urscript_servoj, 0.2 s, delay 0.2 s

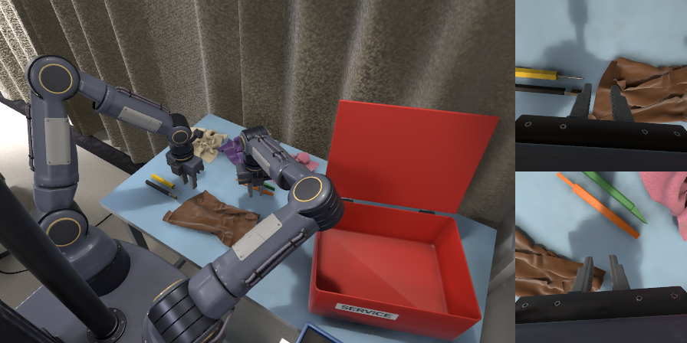R joints 14 59 53 87 -65 77 13, 511 -70 60, 1 0 -100, 70 -71 0, 22. L joints -14 30 2 110 -28 48 36, 419 128 72, 0 0 -100, 1 -100 0, 27. Torso joints 515. Base. Camera -66 -451 868, 59 38 -72, 54 -84 0
servoj([0.2391, 1.0328, 0.9223, 1.5217, -1.1278, 1.3385, 0.2226]) # right
rq_move(204) # right
servoj([-0.2397, 0.5299, 0.0311, 1.9248, -0.4811, 0.8401, 0.6306]) # left
rq_move(192) # left
set_torso([0.515])
set_base([0.000, 0.000, 0.0000])

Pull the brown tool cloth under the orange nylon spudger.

servoj([0.2476, 0.9783, 0.8757, 1.6026, -1.0940, 1.2755, 0.5296]) # right
servoj([-0.2670, 0.5634, 0.0294, 1.9233, -0.4876, 0.8182, 0.6691]) # left
